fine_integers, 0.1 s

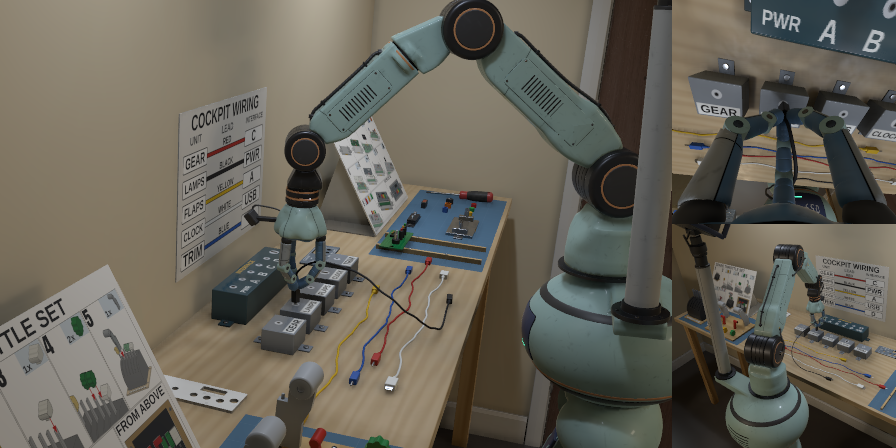R 519 158 84, 0 0 -100, -34 -94 0, 2, tips 0 -9 146, 10 7 146, -6 3 144. Base. Camera 95 1558 636, 24 -93 -29, -96 -27 7
51912,15842,8425,-30919,5456,77,192,0,-898,14645,954,660,14642,-556,295,14403,0,0,0

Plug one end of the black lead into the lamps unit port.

51908,15843,7225,-30921,5458,129,0,0,-398,14345,259,169,14251,-199,140,14242,-9,4,0
